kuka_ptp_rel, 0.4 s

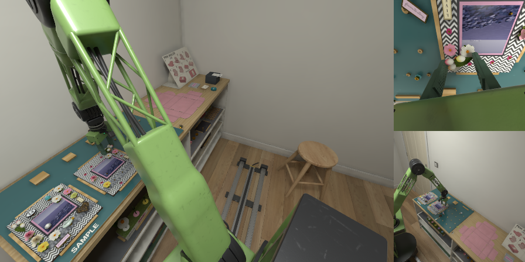R joints 1 31 119 -1 30 -32, 731 -15 66, 0 0 -100, -52 86 -1, 54. Torso joints 538. Base. Camera -2 131 671, 52 -58 -63, -74 -67 0

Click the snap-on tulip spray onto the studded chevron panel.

PTP_REL {A1 -6.64, A2 -0.65, A3 1.62, A4 0.08, A5 -0.77, A6 -35.19}
GRIP(48.1)
